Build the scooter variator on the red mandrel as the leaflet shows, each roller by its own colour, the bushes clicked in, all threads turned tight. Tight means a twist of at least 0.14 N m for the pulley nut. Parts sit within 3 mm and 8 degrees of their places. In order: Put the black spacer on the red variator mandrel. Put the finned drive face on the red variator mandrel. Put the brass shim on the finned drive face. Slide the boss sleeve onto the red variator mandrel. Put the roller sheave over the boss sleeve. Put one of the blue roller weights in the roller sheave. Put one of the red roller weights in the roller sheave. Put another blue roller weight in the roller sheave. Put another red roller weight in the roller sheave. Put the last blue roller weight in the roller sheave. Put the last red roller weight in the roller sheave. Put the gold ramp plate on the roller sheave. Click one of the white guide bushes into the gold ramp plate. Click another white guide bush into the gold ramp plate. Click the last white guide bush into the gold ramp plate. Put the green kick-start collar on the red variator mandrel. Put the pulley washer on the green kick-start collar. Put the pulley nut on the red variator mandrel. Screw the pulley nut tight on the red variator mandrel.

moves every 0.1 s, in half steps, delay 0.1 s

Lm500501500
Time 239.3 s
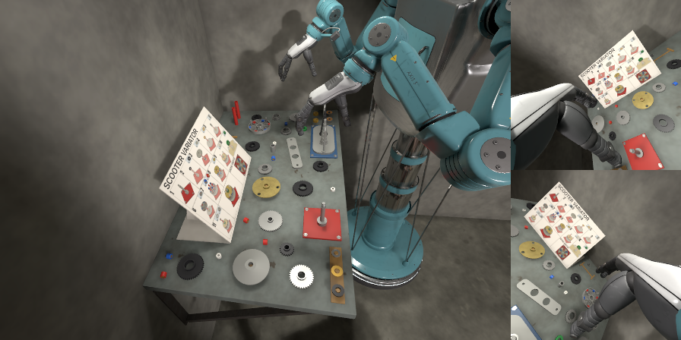C543 R527608492500600500400500495096t515488623i521606624m504606625e589614522 L532598393500600500600500505096t515512623i521394624m504394625e587584337

L500506491500502500500t500494501i500506501m500506500
L502516478500504500500t500489501i500511501m500512500
L503532458500510500500t500488501i500512501m500512500
L503548437500514500500t500487500i500512500m500512500
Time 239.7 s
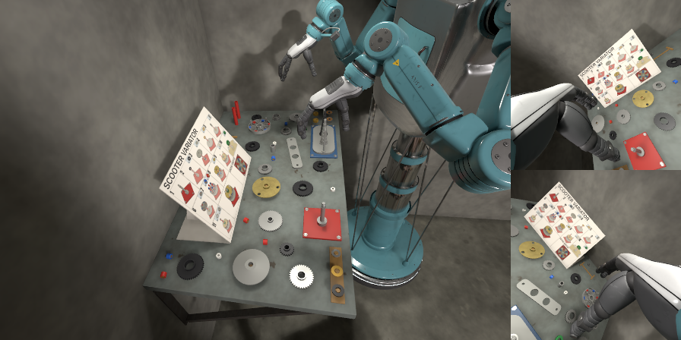C543 R527608492500600500400500495096t515488623i521606624m504606625e589614522 L533601389500600500600500502082t515502624i521405626m504404625e593583333

L504558421501516502500t500488500i500511500m500512500
L506562416501518502500t500488500i500511500m500512500
L505564414500520500500t500494500i500502500m500502500
L502566413500520500500t501479498i500512499m500506499
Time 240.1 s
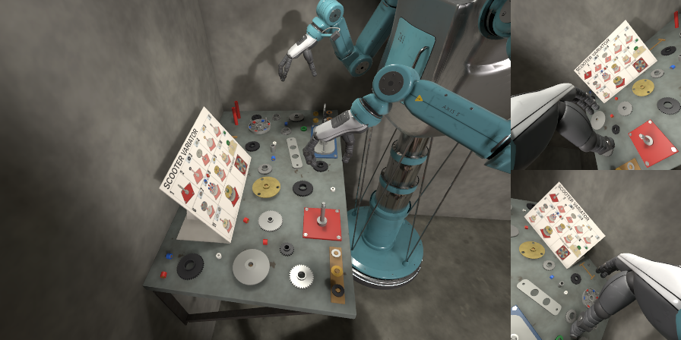C543 R527608492500600500400500495096t515488623i521606624m504606625e589614522 L534614372500600500599500489057t515489624i521417626m504417625e613573321

L502566413501520502500t500497500i500504500m500504500
L503564415501520502500t500489499i500509499m500507499
L503564415501520502500t499507500i500498500m500501500
L503564415501518502500
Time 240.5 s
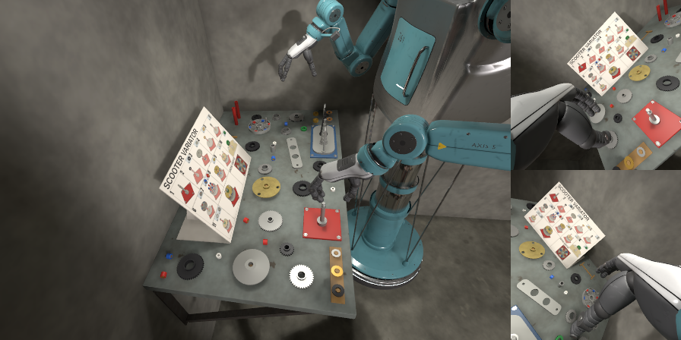C543 R527608492500600500400500495096t515488623i521606624m504606625e589614522 L534628354500600501597500474040t515479624i521425625m504422625e621560317

L503566415499518503500
L504568417499518503500
L503576424500518500500i500499500
L501586434500516500500
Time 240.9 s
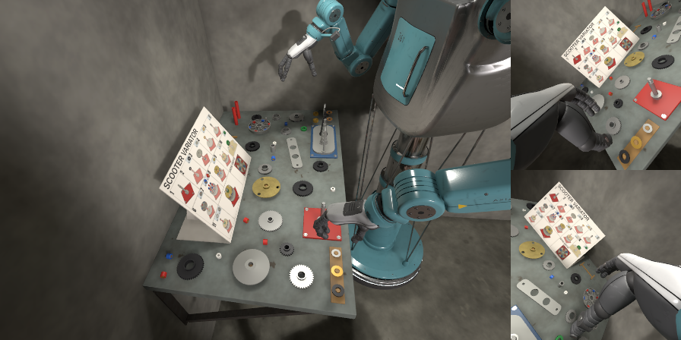C543 R527608492500600500400500495096t515488623i521606624m504606625e589614522 L535643336499600501593501462049t515485624i521421625m504421625e621564317

L502594447498512501500
L502598461498510501500
L502598474
L501592484498504501500
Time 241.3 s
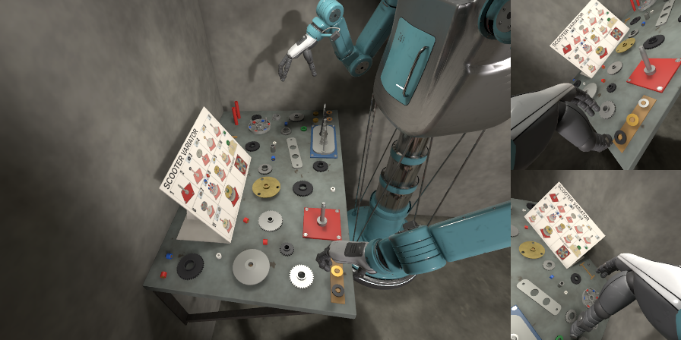C543 R527608492500600500400500495096t515488623i521606624m504606625e589614522 L536663327499600502590502456050t515486624i521421625m504421625e618582325

L500574491
L501552497
L500528500
L502512499
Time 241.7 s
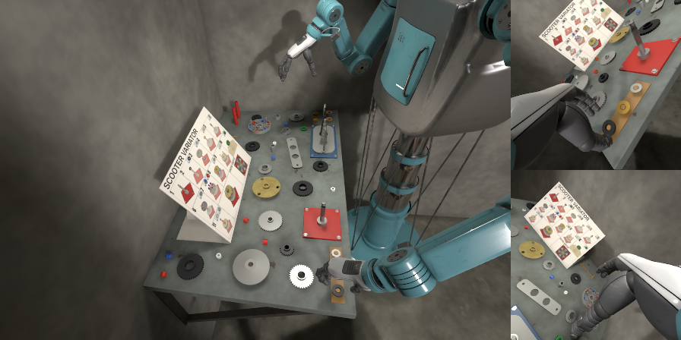C543 R527608492500600500400500495096t515488623i521606624m504606625e589614522 L536675326499600501589502455050t515486624i521421625m504421625e614591331

hold
hold
hold
L497510499
L496520497
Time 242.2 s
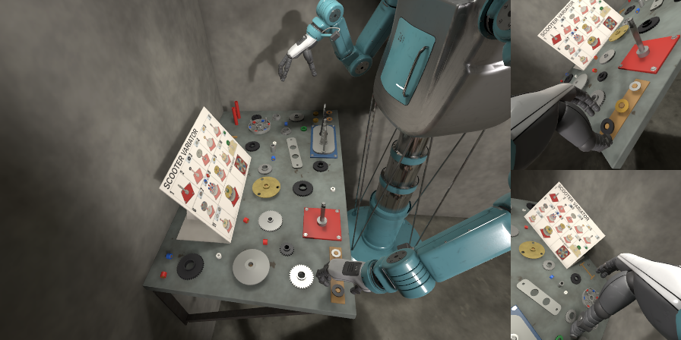C543 R527608492500600500400500495096t515488623i521606624m504606625e589614522 L536675326499600501589502455050t515486624i521421625m504421625e614591331

L497524499
L499524498
L500524500
L500520500
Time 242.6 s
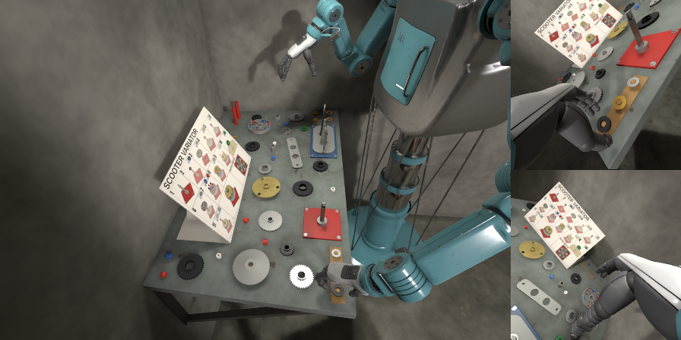C543 R527608492500600500400500495096t515488623i521606624m504606625e589614522 L535681326499600501589502455050t515486624i521421625m504421625e611595335

L500512500
hold
hold
hold
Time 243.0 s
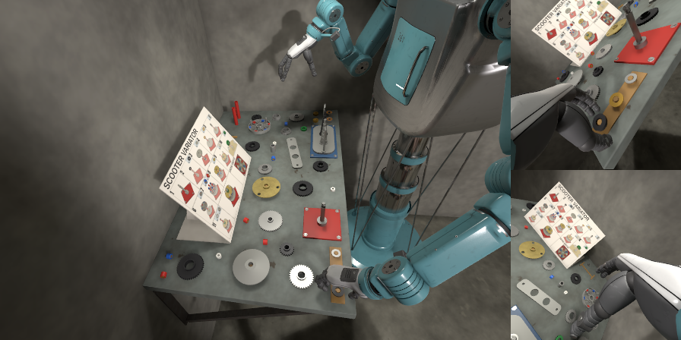C543 R527608492500600500400500495096t515488623i521606624m504606625e589614522 L535683326498600501589502455050t515486624i521421625m504421625e610596336

Lt500495500i500505500m500504500
hold
Lt500495500i500505500m500504500
Lt500496500i500505500m500504500
Li500505500m500504500
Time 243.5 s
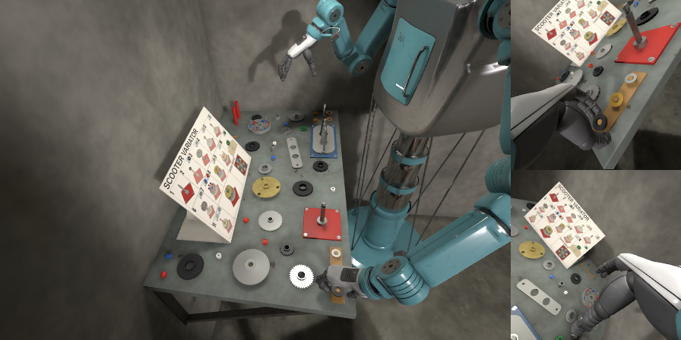C543 R527608492500600500400500495096t515488623i521606624m504606625e589614522 L535683326499600501589502455039t515480624i521427625m504426625e610596336

Lt500497500i500504500m500504500
Lt500497500i500504500m500504500
Lt500497500i500505500m500504500
Lt500497500m500504500
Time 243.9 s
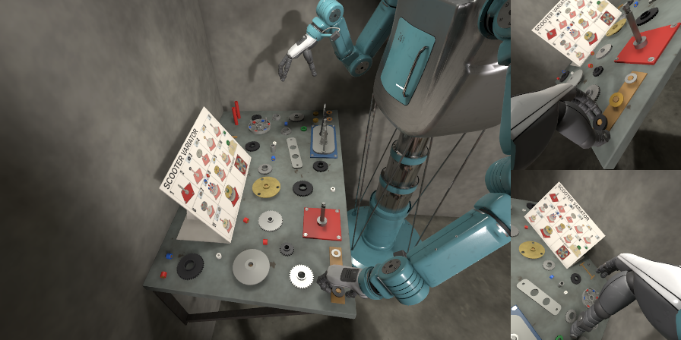C543 R527608492500600500400500495096t515488623i521606624m504606625e589614522 L535683326499600501589502455030t515477624i521432625m504431625e610596336

Lt500497500i501500500m500504500
Lt500497501i500499500m500504501
Lt500501500m500504500
Lt500495499i499505499m500501499
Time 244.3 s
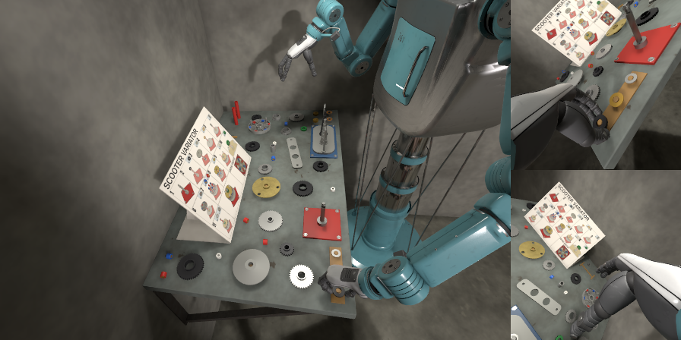C543 R527608492500600500400500495096t515488623i521606624m504606625e589614522 L535683326498600501589502455027t515476625i521432625m504434626e610596336

Lt501482495i499513497m500504498
Lt503471490i499520493m500508496
Lt502477493i500515495m500507497
Lt502480494i500514496
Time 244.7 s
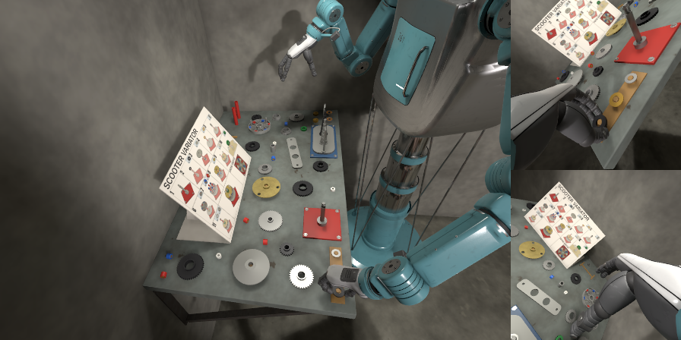C543 R527608492500600500400500495096t515488623i521606624m504606625e589614522 L535683326499600501589502455023t515473624i521435625m504435625e610596336

hold
hold
L500488500
L500474500
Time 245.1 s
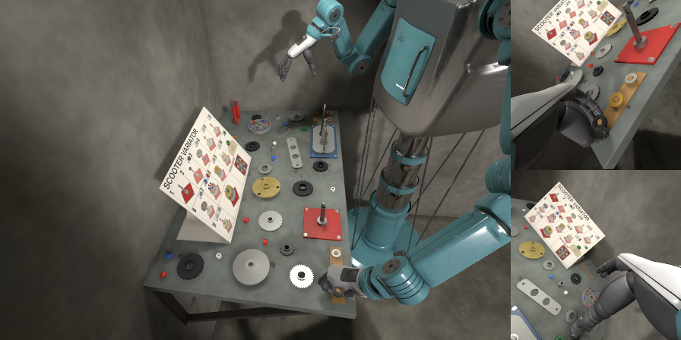C543 R527608492500600500400500495096t515488623i521606624m504606625e589614522 L535682326499600501589502455023t515473624i522435625m504435625e611595335

L500458500
L500444504e523458463
L500426518e528442454
L498416535t502479493i498514495e530432453
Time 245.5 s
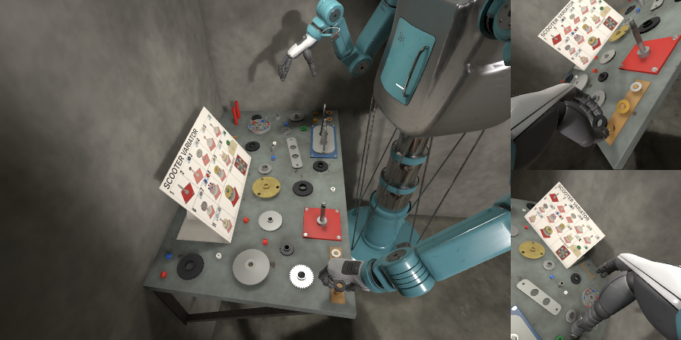C543 R527608492500600500400500495096t515488623i521606624m504606625e589614522 L535670327498600500589501455023t515473624i522435625m504435625e616587328

L500426561t503475491i498516494m501508497
L499444584502498499500t503472490i498518493m501509497
L498462600t503471489i499519493
L497474606503496501500
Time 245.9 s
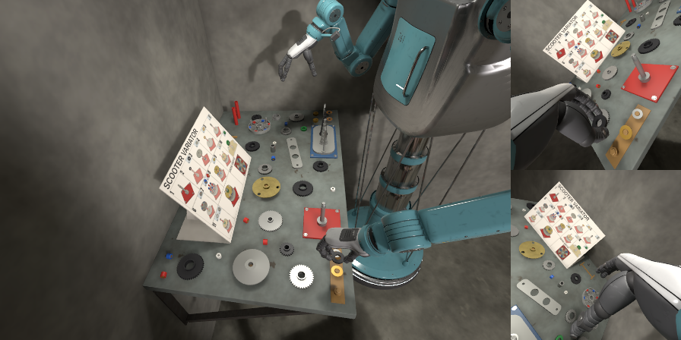C543 R527608492500600500400500495096t515488623i521606624m504606625e589615522 L535658343499600500590501456023t515473624i521435625m504435625e619576322

L499482606
L499484606
L498484605500498500500
L498486603500496500500
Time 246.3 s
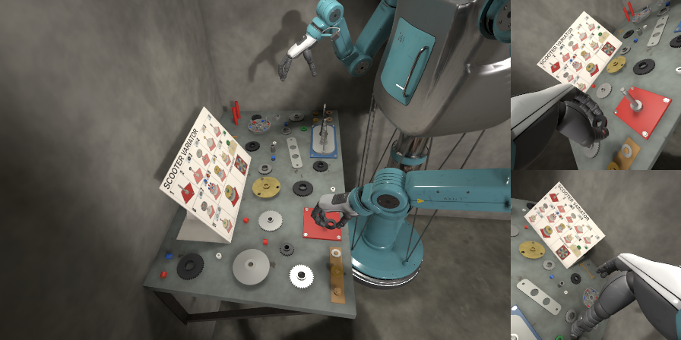C543 R527608492500600500400500495096t515488623i521606624m504606625e589615522 L535654366499600501590502457023t515472624i522435625m504434625e618582325

L496496592t503475491i499517494
L497510576t503473490i499518493
L500522547t502480493i499514495m500507497
L501526520t502481494i498513496
